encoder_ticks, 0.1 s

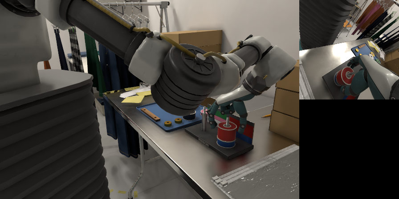R joints 14 53 82 89 -99 -91, 371 -451 76, 0 0 -100, 0 100 0, 66, tips 14 6 124, 24 87 126, 6 87 125, -10 41 60, -22 40 55. Torso joints 343. Base. Camera -223 -610 384, 75 57 -34, 59 -81 -6
2203,2651,2984,3062,918,1014,66,14,6,124,24,87,126,6,87,125,-10,41,60,-22,40,55,343,0,0,2048

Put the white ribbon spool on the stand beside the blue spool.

2203,2652,2984,3062,918,1014,67,14,6,124,24,88,126,6,87,125,-10,41,64,-22,39,56,343,0,0,2048
